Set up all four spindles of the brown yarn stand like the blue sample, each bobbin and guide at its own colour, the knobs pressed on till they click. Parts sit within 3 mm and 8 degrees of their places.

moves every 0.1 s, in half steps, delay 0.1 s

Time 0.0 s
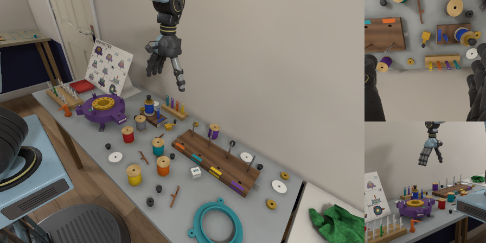C538 R490582428499600500430500572153t500408676i530590678m500590678r470590678e427466343

hold
B500500501
B500500505
B500500511
B500500518
B500500523
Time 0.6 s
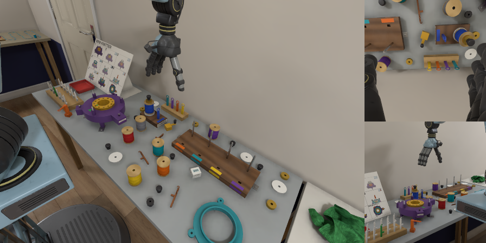C538 R488582429499600500429500571153t500408676i530590678m500590678r470590678e426466343

R498500501 B500500529
B500500534
B500500540
B500500545
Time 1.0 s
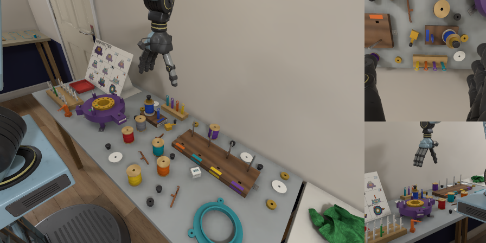C538 R479582438499600500424500565153t500408676i530590678m500590678r470590678e424466347

B500500550
R498500501 B500500554
B500500558
B500500563
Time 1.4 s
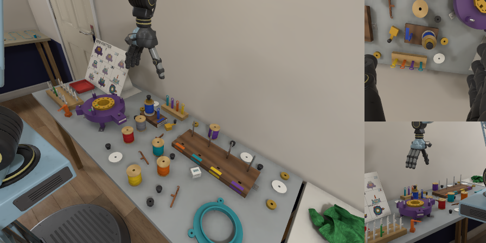C538 R458582453499600500415500552153t500408676i530590678m500590678r470590678e418466355

B500500567
B500500571
B500500574
B500500577
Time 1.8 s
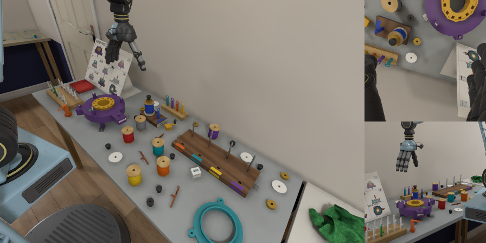C538 R435582465500600500407500538153t500408676i530590678m500590678r470590678e411466361

R498498501 B500500579
B500500582
B500500584
R499500498 B500500585
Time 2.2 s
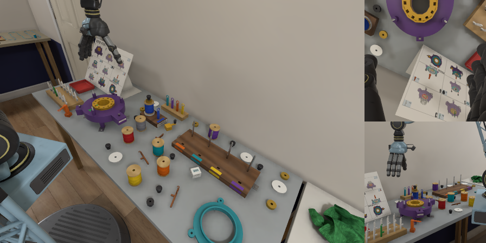C538 R400582474500600499401500516153t500408676i530590678m500590678r470590678e400466368

B500500586
B500500587
B500500588
B500500587
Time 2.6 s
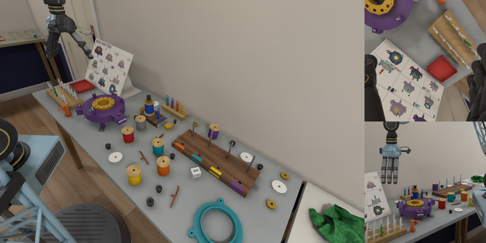C538 R356582474500600499401500489153t500408676i530590678m500590678r470590678e383466373

B500500587
B500500586
B500500585
B500500583
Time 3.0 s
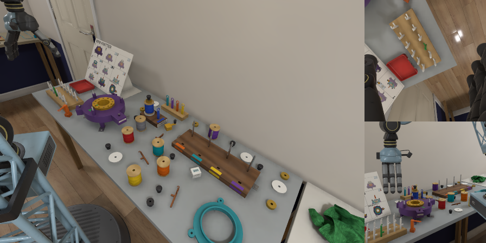C538 R318582465500600499406500465153t500408676i530590678m500590678r470590678e369466373

B500500581
B500500578
B500500576
B500500573
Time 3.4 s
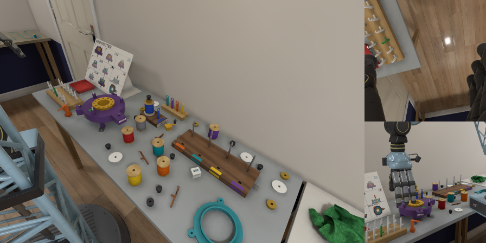C538 R289582450500600499415500447153t500408676i530590678m500590678r470590678e360466371

B500500570
R501500502 B500500565
B500500561
B500500557
